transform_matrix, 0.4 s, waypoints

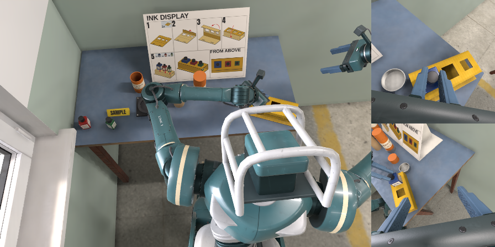R 563 -232 225, 25 62 -74, 93 -36 1, 90. L 459 -24 104, 52 -48 -71, -68 -73 -1, 21. Base. Camera -170 132 1094, 41 11 -90, 18 -98 -4
right matrix: 0.267 0.932 0.247 0.563 0.694 -0.364 0.621 -0.232 0.669 0.006 -0.743 0.225; gripper: 0.090
left matrix: 0.516 -0.681 0.520 0.459 -0.485 -0.733 -0.477 -0.024 0.706 -0.006 -0.708 0.104; gripper: 0.021
base: 0.000 0.000 0.000

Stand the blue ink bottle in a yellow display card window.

left matrix: 0.518 -0.681 0.517 0.459 -0.485 -0.732 -0.478 -0.024 0.705 -0.003 -0.710 0.094; gripper: 0.010
